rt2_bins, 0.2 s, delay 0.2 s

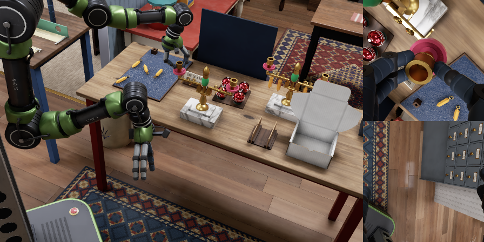R 343 -413 287, -17 -61 -77, -51 -62 60, 126, tips 0 -75 146, 12 74 147, -12 74 147. L 708 145 248, 27 -9 -96, -93 23 -29, 22, tips 0 20 145, 12 -19 146, -12 -20 147. Base. Camera 53 -1187 1221, 35 67 -66, 91 -42 5

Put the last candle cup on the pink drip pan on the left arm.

0 128 128 128 128 128 128 0 128 128 128 128 128 128 128 128 128 129 129 128 130 127 38 240 128 128 128 128 128 128 128 128 128 128 128 128
